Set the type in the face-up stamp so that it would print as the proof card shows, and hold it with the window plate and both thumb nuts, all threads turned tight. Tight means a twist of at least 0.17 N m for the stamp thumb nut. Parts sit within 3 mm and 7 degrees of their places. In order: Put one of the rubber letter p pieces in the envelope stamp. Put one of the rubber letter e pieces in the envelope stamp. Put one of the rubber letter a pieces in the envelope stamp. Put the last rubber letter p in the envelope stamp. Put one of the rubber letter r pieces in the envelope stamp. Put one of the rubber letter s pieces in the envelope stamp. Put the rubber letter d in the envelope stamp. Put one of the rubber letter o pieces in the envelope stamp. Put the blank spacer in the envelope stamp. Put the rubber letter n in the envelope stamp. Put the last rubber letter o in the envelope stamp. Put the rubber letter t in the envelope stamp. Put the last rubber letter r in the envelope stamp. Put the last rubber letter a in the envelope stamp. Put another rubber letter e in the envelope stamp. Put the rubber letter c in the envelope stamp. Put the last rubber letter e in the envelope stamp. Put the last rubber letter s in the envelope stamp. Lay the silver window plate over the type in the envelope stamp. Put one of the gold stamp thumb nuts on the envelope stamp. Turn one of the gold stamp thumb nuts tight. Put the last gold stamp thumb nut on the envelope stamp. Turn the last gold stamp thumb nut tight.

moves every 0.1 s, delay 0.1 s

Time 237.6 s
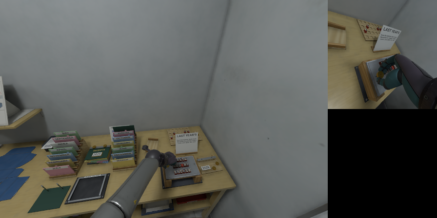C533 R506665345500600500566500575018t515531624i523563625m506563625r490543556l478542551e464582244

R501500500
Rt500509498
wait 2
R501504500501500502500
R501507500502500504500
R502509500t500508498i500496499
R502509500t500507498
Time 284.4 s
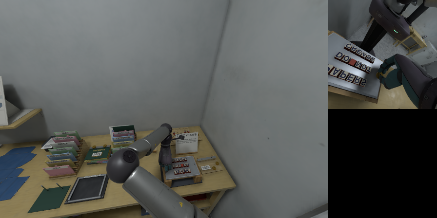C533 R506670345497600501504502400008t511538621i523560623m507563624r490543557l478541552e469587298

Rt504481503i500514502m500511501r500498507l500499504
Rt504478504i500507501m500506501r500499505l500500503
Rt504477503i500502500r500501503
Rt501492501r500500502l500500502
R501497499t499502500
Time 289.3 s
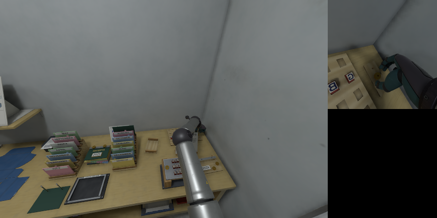C533 R579687437500600500578500562040t515519625i524574625m507574625r490540566l478539559e523604343

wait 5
R500503499
R499507499
R499511499
R499511499
R500509499
R500506499
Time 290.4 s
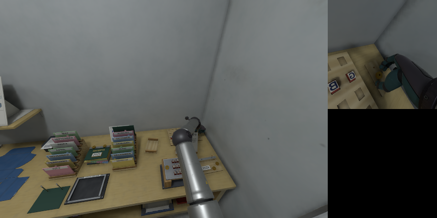C533 R579690437500600500578500563040t515519625i524574625m507574625r490540566l478539559e523606343

hold
hold
R501500499
Rt500512500i500489500m500489500
Rt500506499i500498500m500497499
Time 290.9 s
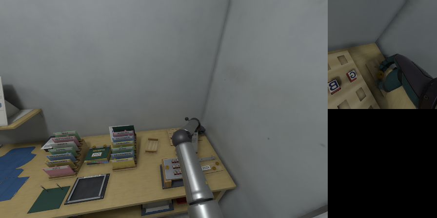C533 R579691437500600500578500562039t515520625i524573625m507573625r490540566l478539559e523607343

Ri500497500m500496500
Rt500502499i500498499m500498499
Rt501511498i499493499m499493499r500500498l501500499
Rt500502500i500496500m500496500r499500500l501500500
Rt500502501i500497501m500497501r500500501
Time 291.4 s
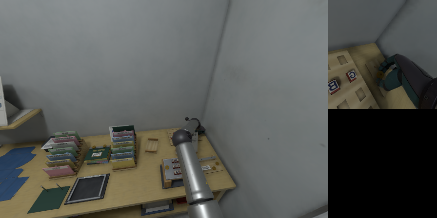C533 R579692437500600500578500563019t516531623i524565625m506565625r490540565l479539559e523607343

Rt500502500i500499500m500499500r500500501
Rt501512497i499496499m500496498r500501498l500500498
R500500499t502519493i499493497m499493496r500500497
Rt501517494r500500497l501500497
Rt501518494i499490497m500490496r500500497
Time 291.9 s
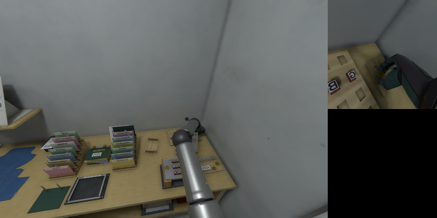C533 R579692437500600500578500562016t516533623i524564625m506564625r490540564l479539557e523607343

Ri498489497m500489496r500500497l501501498
Rr500500497l500500498
Ri498490497r500500497l500500498
hold
Ri499491497m500491497r500501497l500501498
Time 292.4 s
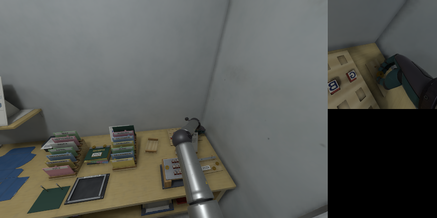C533 R579692437500600500578500562016t516532624i523563625m506563624r490540559l479540554e523607343

R500492499500498500500
R500478499500494500500
R501464491500484500500t500517494r500501499l500501498
R502454475500472500500
R502454457500462501500t500516495i499492498m500491497r499501499
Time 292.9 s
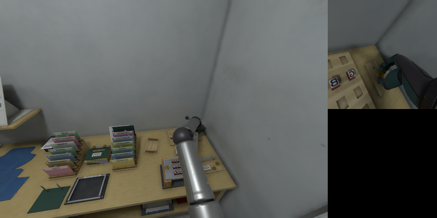C533 R579684435500600499569500572016t516532624i524563625m506563625r490542557l478541551e525596341

R500458442500456501500i499493498r499501499
R497463434500453500500t501515495
R495466431501453500500t501514495m499492496r500501499
R495466430501453499500t500513496i498494498
R496465430501454500500
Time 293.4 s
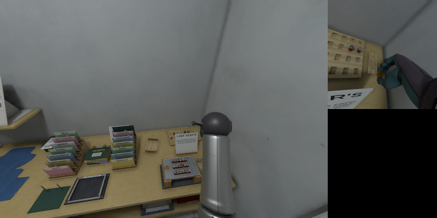C533 R580670412499600499519501598016t516532624i524563625m506563625r490543556l478542551e555563319

R497464429501453500500t501514496
R498465428501453500500t501516495i499493498m500492497
R496467427501452501500t501518494i499492498
R492471428500452501500m500491497
R484478430500451501500
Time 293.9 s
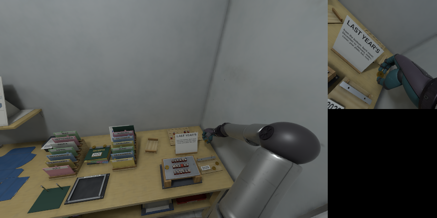C533 R578658385501600500458500591016t516532624i524563625m506563625r490543556l478542551e579554291

R473486434500450501500t500516495
R462496439499450501500
R451505446499450501500t500514496i499494498m500492497
R443512452499451501500t500513496m500493497
R439517457499453502500t500512496i499495498
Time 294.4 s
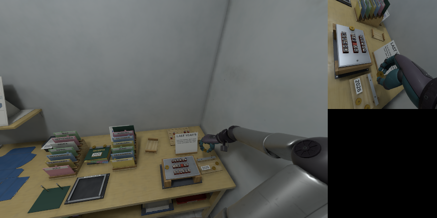C533 R565656362502600501411501547016t515532624i524563625m506563625r490543556l478542551e584553281

R444520463499457502500i499495499e504508517
R459524474499465501500e507512522
R476523484499475501500t500514496
R489517492
hold
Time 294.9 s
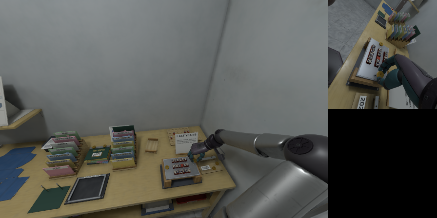C533 R550664352500600501400500504016t515532624i523564626m506563625r490543556l478542551e586557287

Rt500512496
hold
Rt500511497m500493497
hold
hold
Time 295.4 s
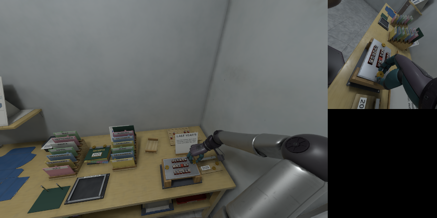C533 R549665352500600500400500502017t515532624i523563625m506563625r490543556l478542551e587558288

R502503499499500501500
R503506499499500503500i500496499
R503508500
R501508500
R500507500
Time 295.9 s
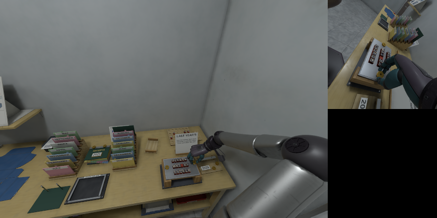C533 R550667352497600499400497502017t515531624i524563625m506563625r490543556l478542551e589560289

R499505499t499510497m500494498
R500504498
R501502497i499497499
R501502498
hold
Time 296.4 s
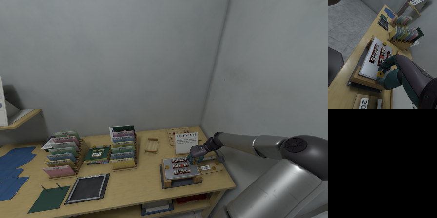C533 R550669352497600499400497502017t515532624i524564625m506563625r490543556l478542551e590561290

R500502499
R500502499
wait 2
Rt501510497i499495499m500493497
hold
Rt501511497
hold
R500500499500504500500
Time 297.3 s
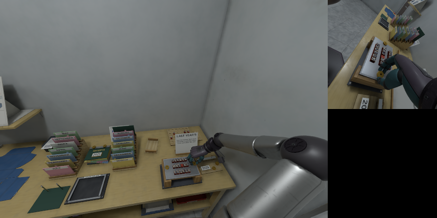C533 R550670352497600499400497502017t515532624i524564626m506563625r490543556l478542551e590561290

R499500499499522500500t501510497
R499500499498544499500
R499500498498562499500
R499500498498571499500
R500500498498574499500t501513496
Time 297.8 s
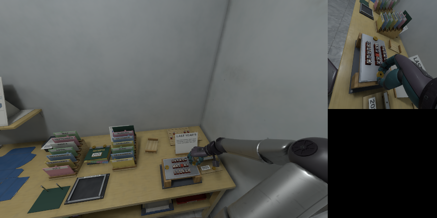C533 R549670352497600499415498553017t515531624i523563626m506562625r490543556l478542551e586555282

R500500498498575499500
R500500497498575499500
R500500497498575498500
R500500498498575498500e465486513
R499500498498575498500
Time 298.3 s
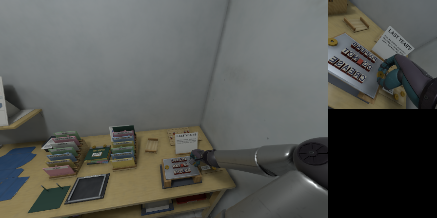C533 R549670352496600499498501600017t514531624i523563626m506563625r490543556l478542551e574547278

R500500498498576498500e475500536
R499500498498576498500t503514496
R499500498497576498500
R499500499497575499500
R498500499497575499500
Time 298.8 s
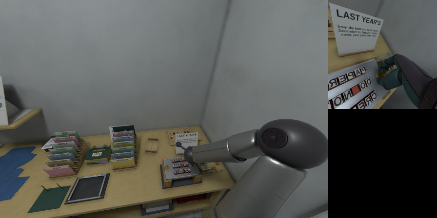C533 R550670352497600500583503555017t516531624i523563625m506562625r490543556l478542551e566548293

R498500499497575499500e496527553
R498500500496575499500
R498500500496575499500
R499500500497575499500t500513497
R499500500497575499500
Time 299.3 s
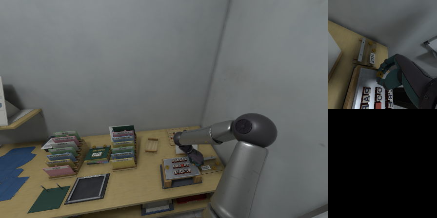C533 R550670352497600500591502460017t516531624i523563626m506562625r490543556l478542551e565558310

R500500500497575499500
R500500500497575500500t500511497i500497499m500495498
R500500500498575500500t500509497i500498499m500496498e527521507
R501500500498575500500t501508497m500497498e546526497
R501500500498575499500t501507498e564533486
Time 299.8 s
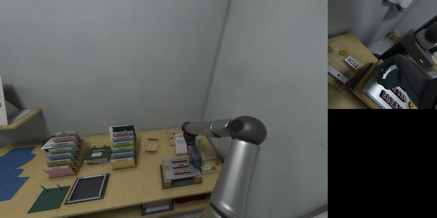C533 R550670352497600500515500401017t515531624i524564625m506563625r490543556l478542551e572566315

R501499499497571500500m500497499e572536476
R501499499498555500500t500502500i500499500m500499500e560531476
R501499499499535500500t500499500i500501500m500501500
Rt500497500i500504500m500503500e521512490
R500499500500507500500t501495500i500506500m500505500
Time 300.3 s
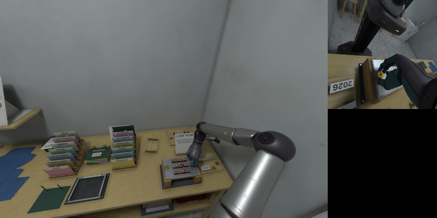C533 R550670352498600499450498414021t514529624i524565625m506565625r490543556l478542551e592576309

Rt501492500i500507500m500508500r500498504l500499504
Rt500494500m500505500r500499504l500499503
Rr500498507l501498506
Rl500499503
R499499499500496500500r500500504
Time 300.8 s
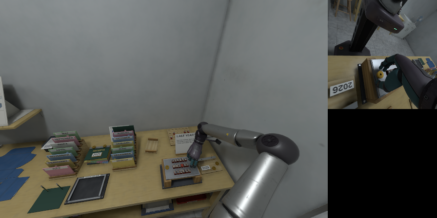C533 R550670352497600499448497415035t515522624i524572625m506571625r490540563l478539556e593577308

R499498499501479500500r500500502l500500502e502512509
R499496499502459501500r500500502
R499493499502443501500r500500502
R499492500502434501500l501500502
R498492499502431500500r500500501e475492517
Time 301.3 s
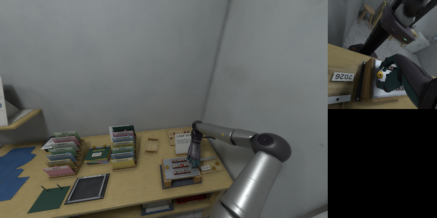C533 R550669352496600499495499400035t515521624i524572625m506571625r490541566l478539559e591580313

R498493499502430500500
R498495499502430500500
R499497498502430500500
R499498499502430500500
R499499498502430500500e500486487
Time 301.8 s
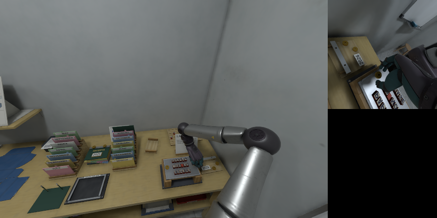C533 R549667352496600499577502436035t515521624i524572625m506571625r490540566l479539560e584575314

R499502498502430500500
R500505498502430500500
R500507498502430500500e518490470
R500508498502430500500t500505500i500495500m500495500e524492463
R500506498502430500500t500510500m500491500e530494454
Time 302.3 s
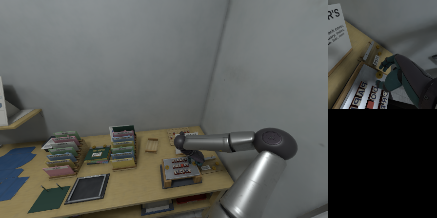C533 R549669352497600499597504524033t515522624i524571625m506570625r490540566l479539560e589570305

R500503497502434500500t500506500i500495500m500496500e532496447
R500501497502451500500t500504500i500495500m500496500
R499499498501471500500i500498500m500500501
R499499499t501512497i499495499m500494498r500500498l500500499
Rt502524491i498489496m499488495r500500497l500500497
